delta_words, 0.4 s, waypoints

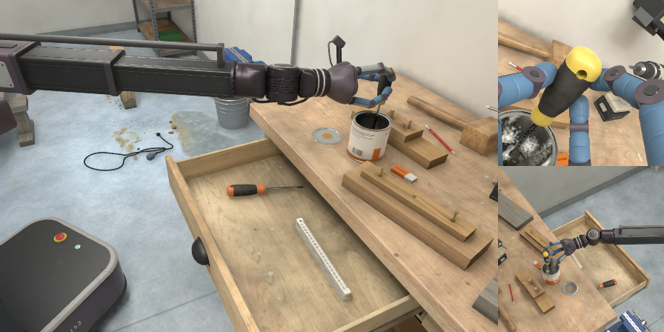R 311 378 789, 97 10 21, 22 -8 -97, 24, tips 0 -30 146, 14 6 146, -14 6 145. Camera 1406, 0 61 79, 100 0 0

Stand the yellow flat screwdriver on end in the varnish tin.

R right 20 down 34 away 4 tipnear 2 tipleft 8 close 15t500525488i482478483m514487491
